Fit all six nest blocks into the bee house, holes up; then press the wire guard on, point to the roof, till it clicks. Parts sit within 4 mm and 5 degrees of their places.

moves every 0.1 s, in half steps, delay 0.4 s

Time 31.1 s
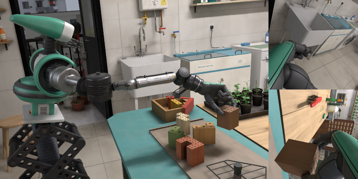C516 R582595480547564439580500561054t516512624i523581625m506581625r490541557l478541552e461560469 L393538707589545488490494401096t515512623i521394624m504394625r487393622l472396602e333598674

R445484592500464500500
R445488592500462500500
R445492592500462502500
R445496594502464502500
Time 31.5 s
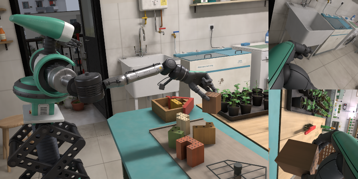C516 R571586499561564454560500580054t515512624i523581625m506581625r490542556l478542551e453558463 L393538707589545488490493401096t515512623i521394624m504394625r487393622l472396602e333598674

R447500594502464500500
R447504592500462500500
R447508590500462500500
R447510590500462500500
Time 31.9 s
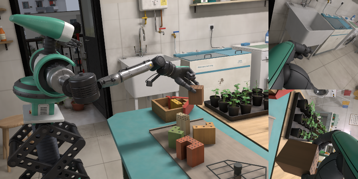C516 R557583522573564474533501594054t515512624i523581625m506581625r490542556l478542551e450557460 L393538707589545488490493401096t515512623i521394624m504394625r487393622l472396602e333598674

R450516583500462502500
R455520575502462502500e517498512
R464528562502462500500
R474532545500464500500t499519497r500501499
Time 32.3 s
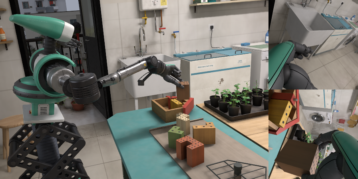C516 R546585542577563495506500600054t515512624i523581625m506581625r490542556l478542551e451558461 L393538707589545488490493401096t515512623i521394624m504394625r487393622l472396602e333598674

R486538524500478500500
R497532508500492500500
R500520498
hold
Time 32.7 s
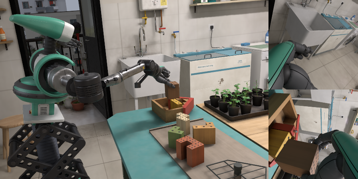C516 R537590558575564517478500598054t515512624i523581625m506581625r490542556l478542551e455559464 L393538707589545488490493401096t515512623i521394624m504394625r487393622l472396602e333598674

hold
R498498500
hold
R496504504502500502500
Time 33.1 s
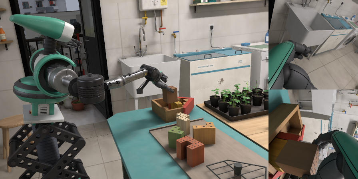C516 R536596560574564522472500596054t514512624i523581625m506581625r490543556l478542551e455559464 L393538707589545488490493401096t515512623i521394624m504394625r487393622l472396602e333598674

R493508509504500504500t502520497i500490499
R495508509
R498508504
R500514500
R500520500
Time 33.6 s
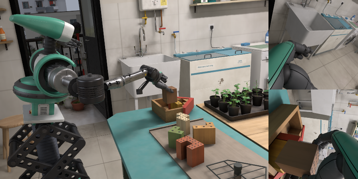C516 R535596561573564522472499596054t514512624i523581625m506581625r490543556l478542551e455560464 L393538707589545488490493401096t515512623i521394624m504394625r487393622l472396602e333598674

R502522500
R502520502
R502514502
R500512500
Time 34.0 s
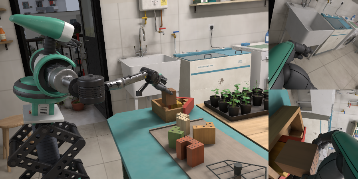C516 R535600561573565523472498596054t515512624i524581625m507581625r490543556l478542551e455560464 L393538707589545488490493401096t515512623i521394624m504394625r487393622l472396602e333598674

R500514498
R500516500
R500510500
hold
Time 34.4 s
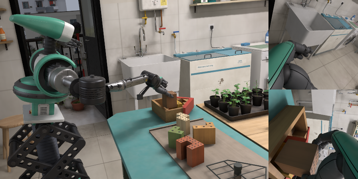C516 R536603562573565523472498596054t515512624i524581625m507581625r490543556l478542551e456561465 L393538707589545488490493401096t515512623i521394624m504394625r487393622l472396602e333598674

hold
hold
R500514498500502498500
R500530498
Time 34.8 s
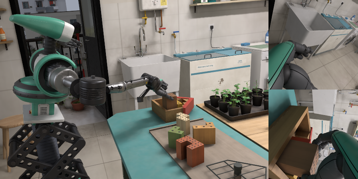C516 R536606562573565523472498596054t515512624i524581625m507581625r490543556l478542551e456562465 L393538707589545488490493401096t515512623i521394624m504394625r487393622l472396602e333598674

R500536498
R500534498
R500534498
R500530500498500500500t501515498i499492499m500493499
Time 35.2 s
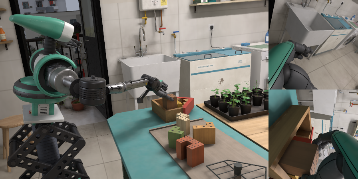C516 R536608561573564522472498596054t515512624i524581625m507581625r490543556l478542551e456562465 L393538707589545488490493401096t515512623i521394624m504394625r487393622l472396602e333598674

R498518500t500505500i500497500m500498500
R498508500t500499500i500501500m500501500
Rt500499500i500501500m500501500
Rt500499500i500502500m500502500
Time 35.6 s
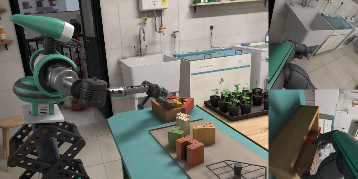C516 R536616561573564522473498596054t515512624i524581625m507581625r490543556l478542551e457564466 L393538707589545488490493401096t515512623i521394624m504394625r487393622l472396602e333598674

Rt500498500i500503500m500503500
R500500500t500495500i500505500m500505500r500499501l500499501
Rt500495500i500505500m500505500r500499502
Rt500497500r500498506l501498505
R500498500r500499504l501499504
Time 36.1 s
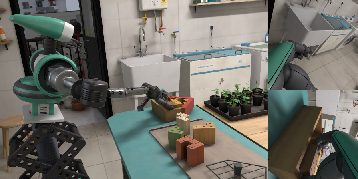C516 R536618561573564522473499596059t515509624i524583625m507583626r490543556l478542551e457564466 L393538707589545488490493401096t515512623i521394624m504394625r487393622l472396602e333598674

R500484500l501498504
R500466500t500498500i499503500m499502500r500498503l501499503
R500448498t500497500m499503500r500498503
R501438492498496504500r500499503
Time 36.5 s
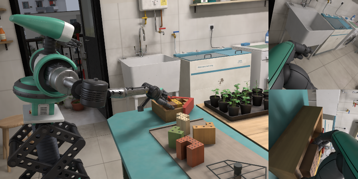C516 R536618561573564522473499596068t515505624i524588625m507588626r490541560l478540554e457564466 L393538707589545488490493401096t515512623i521394624m504394625r487393622l472396602e333598674

R511434471495492515500i500501500l500500501
R519436446492486521500r500501502l500500501
R523448427490482525500e509480505
R528466417491480527500l500501501e518486514
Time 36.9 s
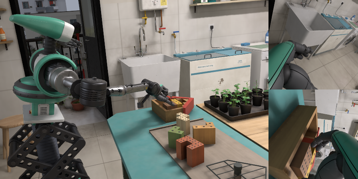C516 R536610561573565522472499596073t515503624i523591625m506591626r490539563l479538558e456562465 L393538707589545488490493401096t515512623i521394624m504394625r487393622l472396602e333598674

R531482412489480527500
R529498411487480527500
R528510415487482525500
R526520421484482524500
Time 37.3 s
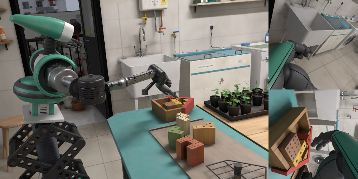C516 R539599551562575524464500593074t515502624i524591626m506591626r490540565l479538559e456560465 L393538707589545488490493401096t515512623i521394624m504394625r487393622l472396602e333599674

R522532439484484520500
R514540462487488515500
R506540481491494511500
R501532494
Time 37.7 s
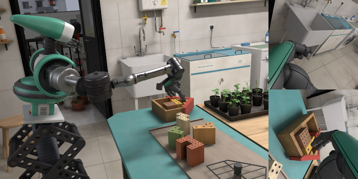C516 R544598532542587525450499587074t515502624i524591626m506591626r490540566l479539560e462559471 L393538707589545488490493401096t515512623i521394624m504394625r487393622l472396602e333598674

R500518498498500500500
hold
hold
hold
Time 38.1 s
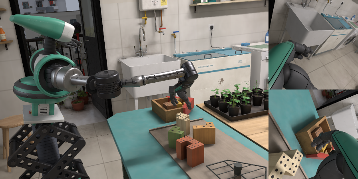C516 R547606522529593521443499582074t515502624i524591626m506591626r490540566l479539560e470561480 L393538707589545488490493401096t515512623i521394624m504394625r487393622l472396602e333599674

R502518500
R502536500
R502542500
R502536500t500503500i500498500m500497500e500506504
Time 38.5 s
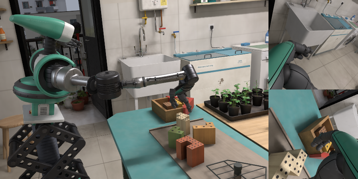C516 R547608522529593521442500582074t515502624i524591626m506591626r490540566l479539560e469561480 L393538707589545488490493401096t515512623i521394624m504394625r487393622l472396602e333598674

R500526500t500505500i500496500m500495500
R498514500t500505500i500496500
Rt500505500i500496500m500495500
R500502500t500505500i500496500m500495500
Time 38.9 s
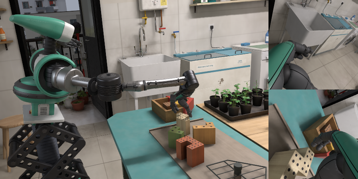C516 R548616522529593521443500582073t515502624i524591626m506591626r490540566l479539560e470564481 L393538707589545488490493401096t515512623i521394624m504394625r487393622l472396602e333598674

Rt500505500i500495500m500495500
Rt500505500i500495500m500495500
Rt500499500i500495500m500498500
Rt500501500i501500500
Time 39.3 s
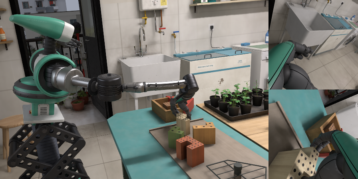C516 R547618522529593521442500582063t515508624i523586625m506585626r490540566l479539560e470564482 L393538707589545488490493401096t515512623i521394624m504394625r487393622l472396602e333598674

Rt500508500i500498500m500496499r500500499l500500499
Rt501517498i499495499m500493498r500500497l501500497
Rt501521498i499491499m500491498
Rt501519498r500500497l501501497
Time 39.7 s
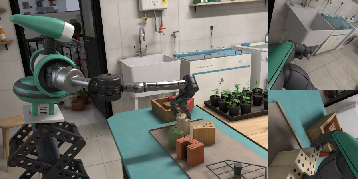C516 R547618522529593521442500582057t515509624i524582626m506582626r490540566l479539560e470564482 L393538707589545488490493401096t515512623i521394624m504394625r487393622l472396602e333598674

R500496500t501519497i499489499m500489498r500500497l501500498
R500482500l500500498
R500462500r500500497l500500498
R498442502
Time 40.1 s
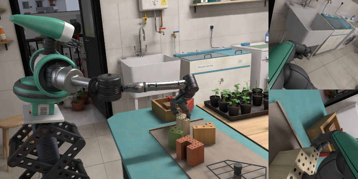C516 R547618522529593521442500582054t515513624i524582625m506582625r490540563l479540556e470564482 L393538707589545488490493401096t515512623i521394624m504394625r487393622l472396602e333598674

R499426506500502500500t501520497i500490499r500501497l500501498
R502414520500506500500
R506408536500508500500
R508414556498508502500r500501499l500501498e515466525
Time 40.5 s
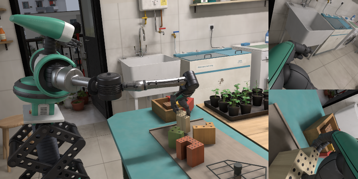C516 R547611522529593521442500582054t515512624i523581625m506581625r490540559l479540554e470562481 L393538707589545488490493401096t515512623i521394624m504394625r487393622l472396602e333598674

R511426571498510502500
R515440585500512500500
R515454593500512500500r499501499
R516468599500514502500
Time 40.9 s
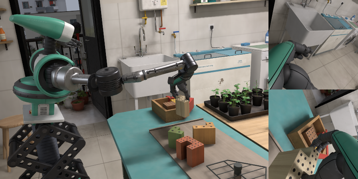C516 R548594528530593519446500584054t515512624i524581625m506581625r490541557l479541552e470558482 L393538707589545488490494401096t515512623i521394624m504394625r487393622l472396602e333598674

R517480603500514502500
R517490603500514500500e518486560
R517500603500514500500e517488565
R516514601500514500500e513496567
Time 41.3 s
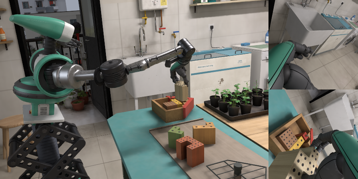C516 R552582549530594515455500589054t515512624i524581625m506581625r490542556l478542551e476552494 L393538707589545488490493401096t515512623i521394624m504394625r487393622l472396602e333598674

R514526595500514500500
R511534573500512500500
R509542547500510500500
R504540522
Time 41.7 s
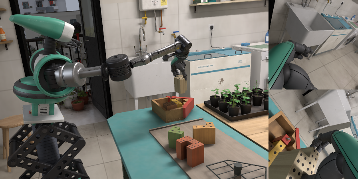C516 R555582569531594512463500593054t515512624i524581625m506581625r490542556l478542551e479550505 L393538707589545488490493401096t515512623i521394624m504394625r487393622l472396602e333598674

R500532504500502498500
R500518496
hold
R500498500
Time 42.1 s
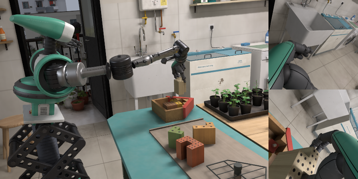C516 R558591583531595510472500596054t515512624i524581625m506581625r490542556l478542551e481553517 L393538707589545488490493401096t515512623i521394624m504394625r487393622l472396602e333598674

hold
hold
R502504500500498500500
R506510501500496500500
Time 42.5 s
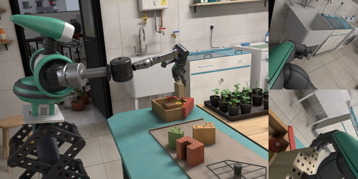C516 R558593583532594510472500596054t515512624i524581625m506581625r490542556l478542551e481554515 L393538707589545488490493401096t515512623i521394624m504394625r487393622l472396602e333598674

R504514502
R500516500
R500518498
R500520498
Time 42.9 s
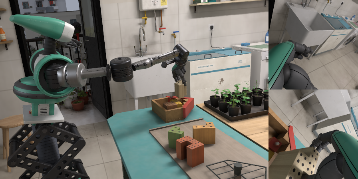C516 R559594583532594510470500596054t515512624i524581625m506581625r490542556l478542551e481555518 L393538707589545488490493401096t515512623i521394624m504394625r487393622l472396602e333599674

R498522500
R496522498
R496512498
hold
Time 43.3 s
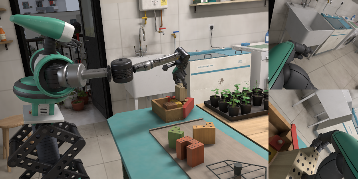C516 R559599583532594510470500595054t515512624i524581625m506581625r490542556l478542551e481557518 L393538707589545488490493401096t515512623i521394624m504394625r487393622l472396602e333599674

hold
hold
R498502500
R498506500
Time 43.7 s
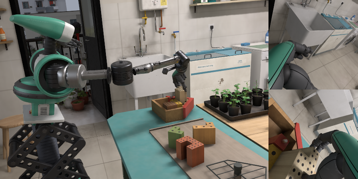C516 R558602583532594510470500595054t515512624i524581625m506581625r490542556l478542551e481559516 L393538707589545488490493401096t515512623i521394624m504394625r487393622l472396602e333599674

R500512500500502500500
R500514500
R498510500
hold
hold
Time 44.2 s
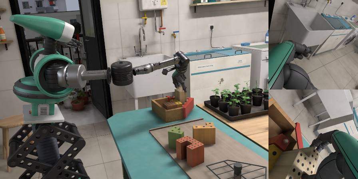C516 R558603583532594510470500595054t515512624i524581625m506581625r490542556l478542551e481559516 L393538707589545488490493401096t515512623i521394624m504394625r487393622l472396602e333599674

hold
R500512498
R502528498498500498500
R502538498
R500536500e498510504
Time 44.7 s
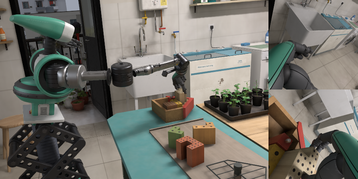C516 R558605583532594510471500596054t515512624i524581625m506581625r490542556l478542551e481560516 L393538707589545488490493401096t515512623i521394624m504394625r487393622l472396602e333599674

R500532498e500508504
R500528498t501515499i499493500m500492499r500501500e500508504
R500522498t500505500i500498500m500497500
R500508500t500499500i500501500m500501500r500499500
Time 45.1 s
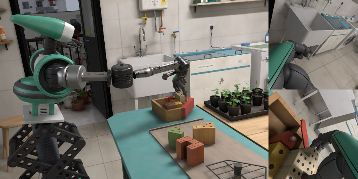C516 R558610583532594509471501596054t516512624i524581625m506581625r490542556l478542551e481562516 L393538707589545488490493401096t515512623i521394624m504394625r487393622l472396602e333599674

Rt500499500i500501500m500501500r500499500
Rt500498500i500502500m500502500
Rt500498500i500502500m500502500
Rt500494500i500506500m500505500r500500501l500499501
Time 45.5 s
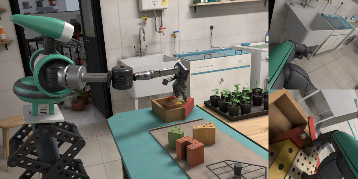C516 R558616583532594509471501596055t516512625i524582626m506581626r490543556l478542551e481564517 L393538707589545488490493401096t515512623i521394624m504394625r487393622l472396602e333599674

Rt499493500i500507500m500505500r500498503
Rt499493500i500506500r500499506l500499504
R502498498i500501500
R502484498t499494499r500500503l501499506
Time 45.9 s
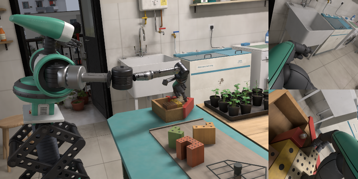C516 R558616583532594509471501596059t516510625i524583625m506584626r490542556l478542551e481564516 L393538707589545488490493401096t515512623i521394624m504394625r487393622l472396602e333598674

R500466500t500501500i500498500m500497500r500500505l501499505
R498450496502510498500t500509500i500492500m500491500l501499504
R495446490502522496500t500513500i500488500m500489500
R493452473501536492500t500511500m500495500
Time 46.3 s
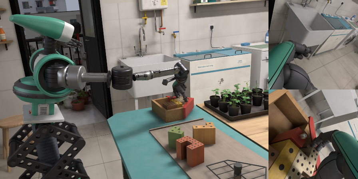C516 R558616582532594509471501596071t515503625i524589626m506588626r490541562l478540555e481564516 L393538707589545488490493401096t515512623i521394624m504394625r487393622l472396602e333599674

R490462457501546490500t500504500m500496500
R484472443501550490500t500503500e472466404
R480478440499552490500t500501500i500498500
R477484436499552490500t500507499i499495499m500495499r500500498l500500499
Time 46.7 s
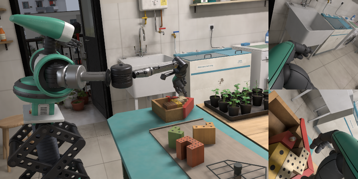C516 R558606581536593506482501598052t515512624i524580626m506579626r490540566l479539560e480559505 L393538707589545488490493401096t515512623i521394624m504394625r487393622l472396602e333598674

R479486434499552490500t500502500i500499500m500499500r500500499l500501500
R481490430497552490500i500502500m500501500l500500501
R481490428495552490500t500498500r500500501l500500501
R480492426493552491500t500499500
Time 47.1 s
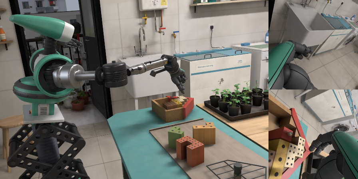C516 R555600568543590491520501598045t515516624i524576626m506577626r490540566l479539560e473553487 L393538707589545488490493401096t515512623i521394624m504394625r487393622l472396602e333598674

R480494424493554491500
R482496423491554491500
R482498421491554493500
R482500421489552495500
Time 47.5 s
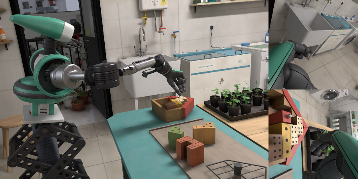C516 R551598554543587475551500586044t515518624i524576625m506576625r490540566l479539560e468552478 L393538707589545488490493401096t515512623i521394624m504394625r487393622l472396602e333599674

R482502421489552495500
R482504423488554497500e500494500
R484506423488554499500
R484506425488554499500
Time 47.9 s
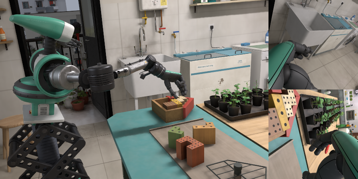C516 R546597534533582453583499556045t515517624i524577625m506577625r490540566l478539560e463553472 L393538707589545488490493401096t515512623i521394624m504394625r487393622l472396602e333598674

R484510425486554501500
R487512427486552501500
R487514429488552501500
R487516433488552503500
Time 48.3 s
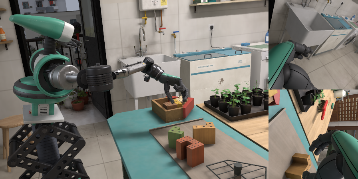C516 R541598517514577438598499521045t515517624i524577625m506577625r490540566l478539560e463552472 L393538707589545488490493401096t515512623i521394624m504394625r487393622l472396602e333598674

R488518439488552505500
R491524449488552505500e528502537
R494530460488550505500
R498530478492532503500
